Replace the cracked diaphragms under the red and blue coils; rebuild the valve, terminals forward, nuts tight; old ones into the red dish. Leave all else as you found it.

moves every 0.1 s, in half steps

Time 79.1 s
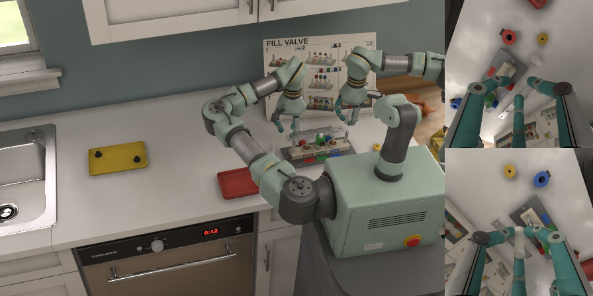C543 R604795601499600500420500440019t500483646i516509646m485510646e673736580 L551796589500600500401500516032t500524647i521488647m479488647e495749552

R564584542 L575486487
R544588528500500498500 L561492488
R524580514 L544500489
R511564504 L530506491
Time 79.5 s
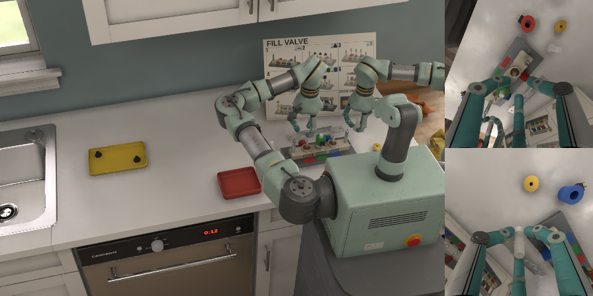C543 R615811609500600500420500440019t500483646i516509646m485509646e679745580 L565794587500600500401500516032t500524647i521488647m479488647e504748556

R502538500i491493495m508493495 L517506493
hold
hold
hold
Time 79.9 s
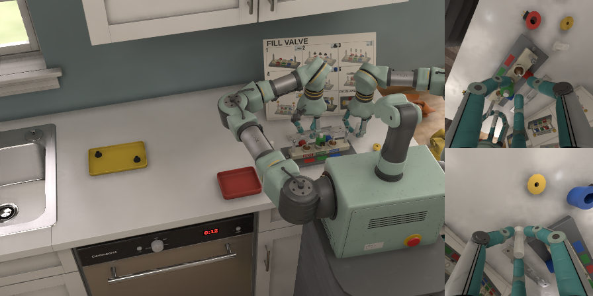C543 R616817609500600500420500440019t500483646i516509646m484509645e679748580 L568795587500600499401500516032t500524647i521488647m479488647e506749557

hold
hold
L498498498
L496498497
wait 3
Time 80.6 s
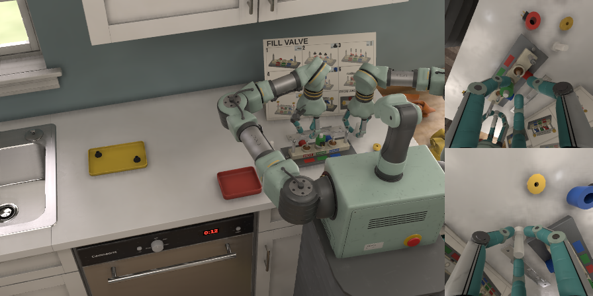C543 R615817609500600500420500440019t500483646i516509646m484509645e679748580 L567795587500600499401500516032t500524647i521488647m479488647e505749557

R501508496 L501514496t500495500i496502500m504502500
R501518496 L501530494502500500500i495502500m505503500
R501524496 L501548494t500495500i495503500
R498522498 L499552496t500498499i497502499m503501499
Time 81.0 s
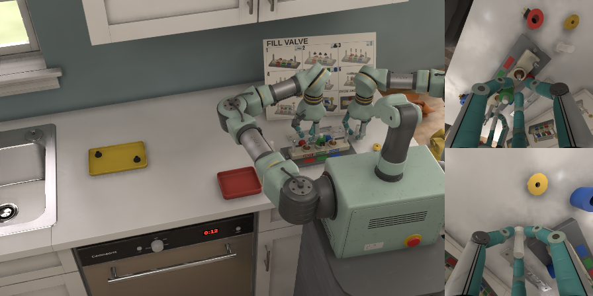C543 R616820609500600500420500440019t500483646i516509646m484509645e679750580 L567801586500600500401500516022t500519647i517490647m483491647e505753557

R498514498 L498546498t500494498i493504497m507504497
R498506498 L498532498t500498499i498501499m502501499
L500516498t500496499i495503498m505503498
Lt500495498i493504497m507504497
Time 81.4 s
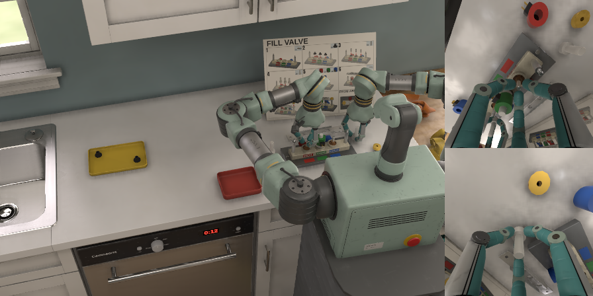C543 R615821609500600500420500440019t500483646i516509646m484509645e679751580 L567806586500600500401500516012t500515645i512493645m488493645e504757557

Lt500501501i500500501m500500501
Ri492492495m508494496 Li504497503m496498503
hold
Li503498501m497498501
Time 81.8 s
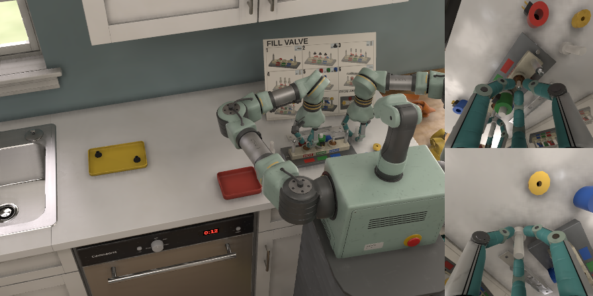C543 R615821609500600500420500440019t500483646i516508646m484509645e679751580 L567807586500600500401500516016t500516646i514492647m486492647e505758557

hold
Rt500507497i493495496m506495497 Lt500497501i496503500m504502500
Rt500502499i498498499m502498499 Lt500496500
R500496498t500499500i501500500m499500500 L498500498t500495500i496503500m504503500
Rt500498500i502501500m498501500 Lt500494500i495503500m505503500
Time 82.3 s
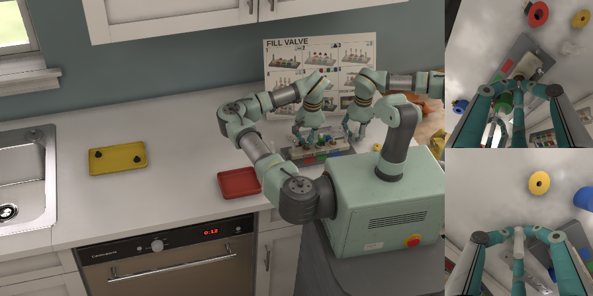C543 R615821609500600500420500440021t500482647i517509646m483509646e679751580 L567807586500600500401500516009t500513647i511494647m489494647e505758557

Rt500497500i503502500m497502500 Li495503500m505503500
Rt500496500i503502500m497502500 Li497501500m503502500
R498494498t500496500 L500496498t500497498i495503497m505503497
R498476498t500497500 L500482498t500494496i491505494m509505494
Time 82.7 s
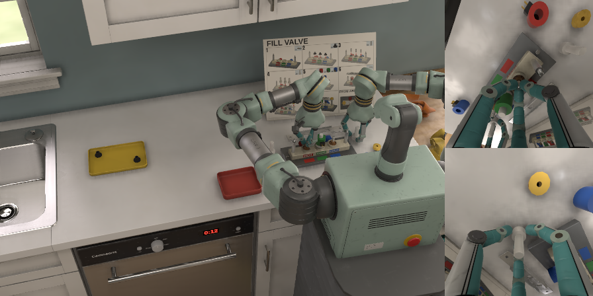C543 R616821609500600500420500440029t500478647i520510646m480511646e679751580 L567807586500600500401500516004t500510647i509495648m491495648e504758557

R498454498t500498500i501501501 L496468499t500491495i488507492m512507492
R498434498m499501501 L484460507
R499422496 L468464519i489506493m511506493
R492412490i500501500 L447478535
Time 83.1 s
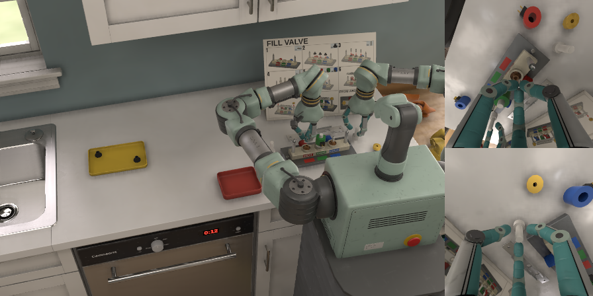C543 R615812609500600500420500440032t500476647i521511647m479512647e679745580 L565801588500600500401500516003t500510647i508496647m492496647e503754556

R479408482 L426494550
R451414465 L408512563
R426430447 L399528570500500500500
R406454431 L405542565
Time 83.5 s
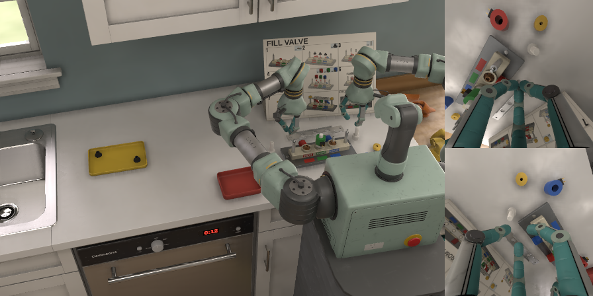C543 R609797605500600500420500440032t500476647i521512647m479512647e674736580 L551802598500600500401500516003t500510646i508496647m492496647e498752553

R401476426 L422552551
R414492434 L447554535
R436500448 L470548519
R463502469 L486532508
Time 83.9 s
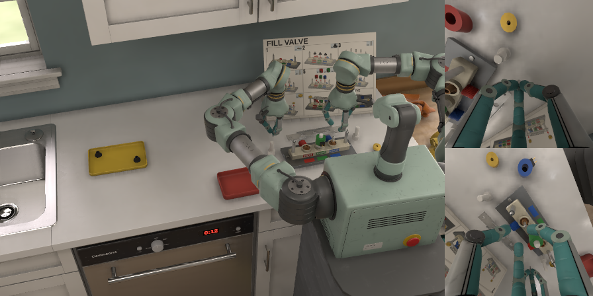C543 R593795593501600500420501440033t500476647i521512647m479512647e662735582 L540812606501600499401501516003t500510646i508496647m492496647e495757552

hold
hold
hold
hold
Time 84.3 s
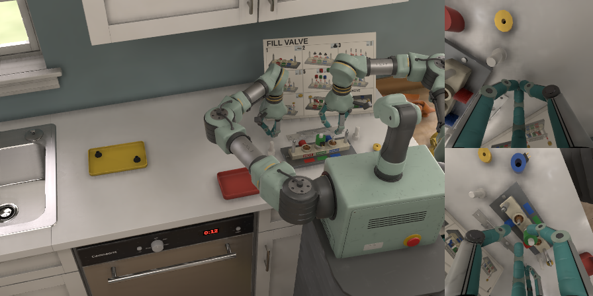C543 R591795592500600500420500440033t500476647i521512647m479512647e660735582 L539814607500600500401500516003t500510646i508496647m492496647e495758551

hold
L503496496
hold
hold
L502496498
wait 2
R503514496t500505500i496497500m505498500 L502508498
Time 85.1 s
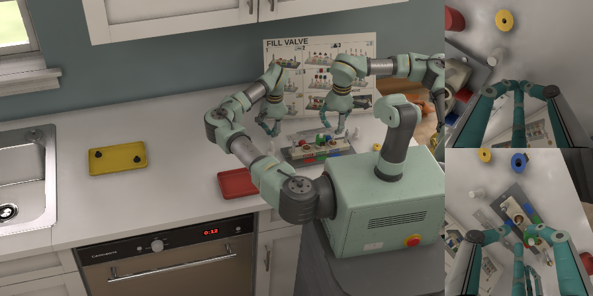C543 R591795592500600500420500440032t500476647i521512647m479512647e660735582 L539814607500600500401500516003t500510646i508496647m492496647e495758552

R503530496500500502500 L502516500
R503548496t500505500i495497500m505497500 L502524498
R500552498t500502499i497499499m503498499 L502522498
R500546498t500505498i493496497m507496497
